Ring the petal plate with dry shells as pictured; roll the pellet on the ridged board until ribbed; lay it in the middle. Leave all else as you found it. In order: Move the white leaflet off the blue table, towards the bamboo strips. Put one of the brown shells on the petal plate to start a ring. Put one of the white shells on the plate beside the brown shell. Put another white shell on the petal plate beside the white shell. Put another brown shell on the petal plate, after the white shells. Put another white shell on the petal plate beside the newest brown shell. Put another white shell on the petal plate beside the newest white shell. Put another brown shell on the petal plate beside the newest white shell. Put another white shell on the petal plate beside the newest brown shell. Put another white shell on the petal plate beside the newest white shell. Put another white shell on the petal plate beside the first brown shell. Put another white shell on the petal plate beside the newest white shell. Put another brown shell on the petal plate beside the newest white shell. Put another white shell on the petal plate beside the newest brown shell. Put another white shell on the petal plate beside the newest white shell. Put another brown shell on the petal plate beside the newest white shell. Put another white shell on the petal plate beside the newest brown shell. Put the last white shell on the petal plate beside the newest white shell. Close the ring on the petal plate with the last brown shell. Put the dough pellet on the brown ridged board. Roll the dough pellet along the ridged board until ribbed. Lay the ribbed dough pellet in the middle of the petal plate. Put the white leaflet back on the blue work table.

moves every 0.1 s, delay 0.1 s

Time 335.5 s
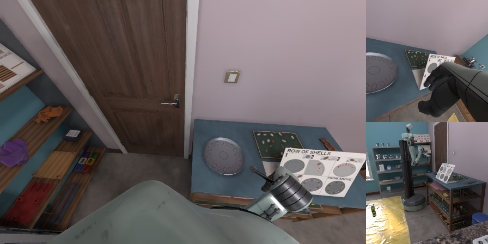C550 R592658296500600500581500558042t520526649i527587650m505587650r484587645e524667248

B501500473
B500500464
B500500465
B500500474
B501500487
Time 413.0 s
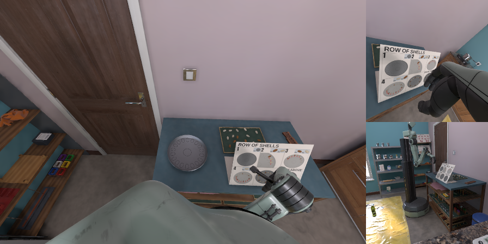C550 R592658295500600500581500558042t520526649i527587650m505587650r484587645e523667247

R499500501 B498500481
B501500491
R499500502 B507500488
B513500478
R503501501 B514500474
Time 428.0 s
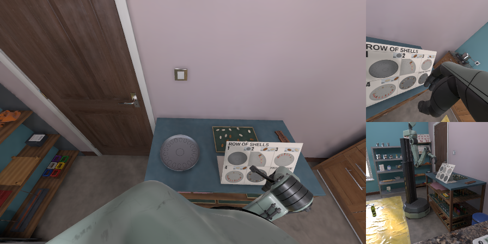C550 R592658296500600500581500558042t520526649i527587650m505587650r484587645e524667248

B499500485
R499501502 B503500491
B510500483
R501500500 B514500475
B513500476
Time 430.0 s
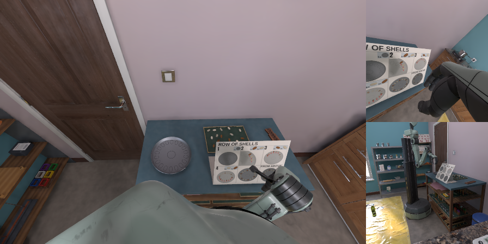C550 R592658296500600500581500558042t520526649i527587650m505587650r484587645e524667247

B502500548
R500500501 B502500548
B502500541
B501500529
B500500514
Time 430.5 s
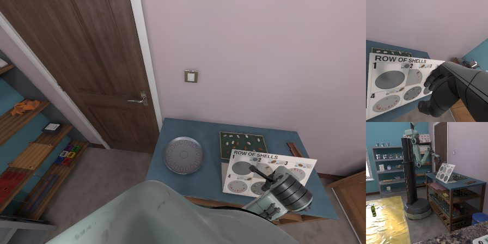C550 R592658296500600500581500558042t520526649i527587650m505587650r484587645e524667247

R501500499 B496500508
B490500511
B487500515
hold
B497500495
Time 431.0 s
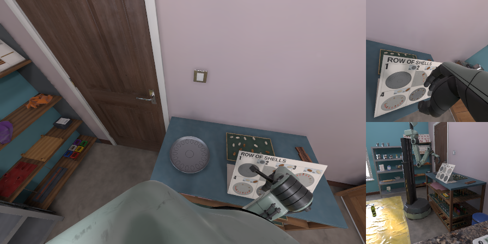C550 R593658296500600500581500558042t520526649i527587650m505587650r484587645e525667247

B498500479
B497500464
R501500498 B496500454
B495500450
B494500451
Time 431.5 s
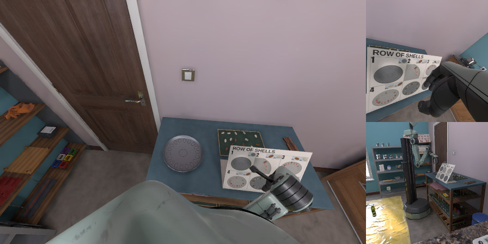C550 R592658296500600500581500558042t520526649i527587650m505587650r484587645e524667247

B495500458
B497500470
R500500501 B499500485
R499500501 B503500491
B509500484
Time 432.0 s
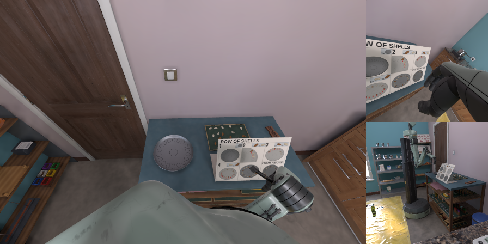C550 R592658296500600500581500558042t520526649i527587650m505587650r484587645e524667247

B514500475
B513500476
B508500486
B506500502
B509500517
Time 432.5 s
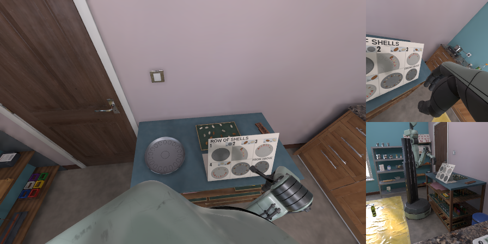C550 R592658296500600500581500558042t520526649i527587650m505587650r484587645e523667247

B512500523
B509500518
B504500511
B501500514
B500500527
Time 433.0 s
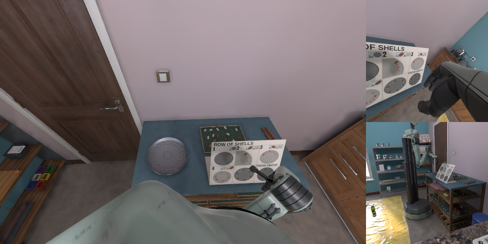C550 R592659296500600500581500558042t520526649i527587650m505587650r484587645e523667246

R497499500 B499500540
B499500548
B500500551
B501500549
B500500541
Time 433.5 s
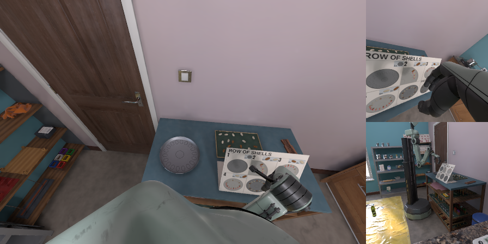C550 R592658296500600500581500558042t520526649i527587650m505587650r484587645e523667246

B500500530
B500500515
R501500499
hold
hold
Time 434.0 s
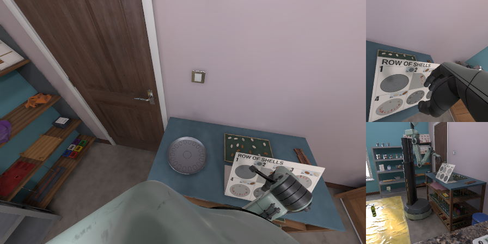C550 R592658296500600500581500558042t520526649i527587650m505587650r484587645e523667247

hold
hold
hold
hold
B499500502
B493500509
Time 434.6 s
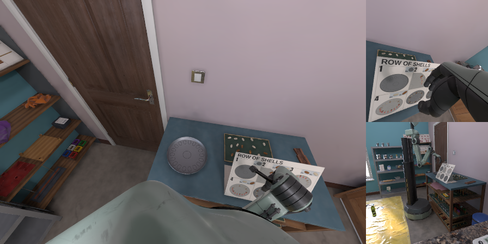C550 R592658296500600500581500558042t520526649i527587650m505587650r484587645e523667247

B487500516
B487500517
B493500508
B498500493
B498500476
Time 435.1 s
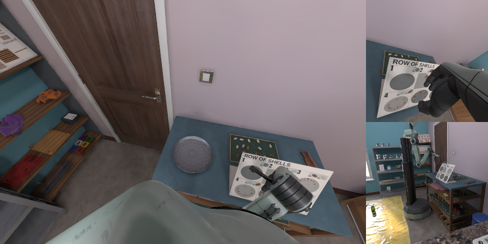C550 R593658296500600500581500558042t520526649i527587650m505587650r484587645e525667247

B497500463
R500499498 B495500453
R498498497 B494500448
B494500448
B495500453
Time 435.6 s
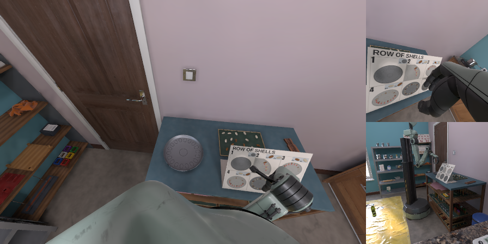C550 R592658296500600500581500558042t520526649i527587650m505587650r484587645e524667247

B496500461
B498500474
B499500488
R499500501 B504500491
B511500482
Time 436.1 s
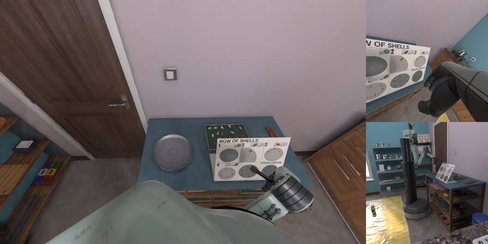C550 R592658296500600500581500558042t520526649i527587650m505587650r484587645e524667247

R501501501 B515500475
B513500477
hold
B505500506
B510500519
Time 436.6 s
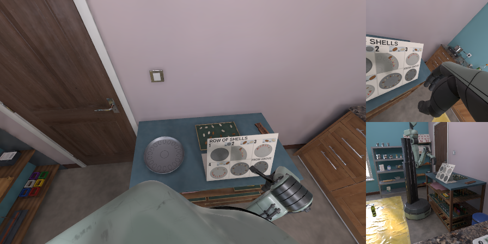C550 R591659296499600500581501558042t520526649i527587650m505587650r484587645e522667247

B512500523
B508500516
B503500510
B501500516
R496497497 B500500530
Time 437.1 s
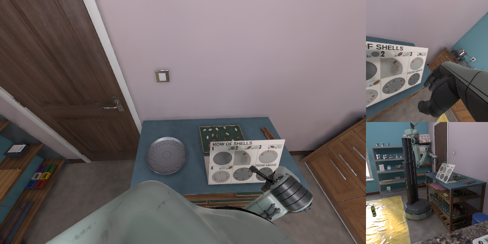C550 R591659295499600500581501558042t520526649i527587650m505587650r484587645e522667246

R498499501 B499500542
B500500549
B500500551
B500500546
B500500537
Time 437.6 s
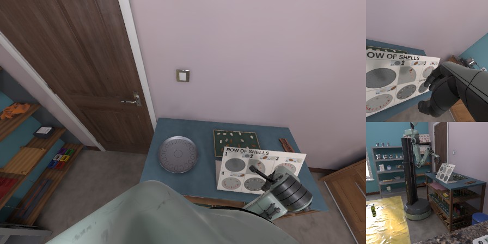C550 R592659296500600500581500558042t520526649i527587650m505587650r484587645e523667247

B500500524
B499500508
R502501499 B494500492
B488500480
B485500477
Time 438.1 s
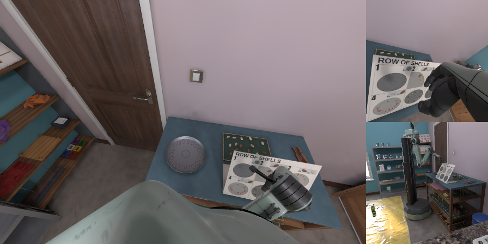C550 R592659295500600500581500558042t520526649i527587650m505587650r484587645e522667245

R497498498 B490500484
hold
hold
B500500500
B500500494
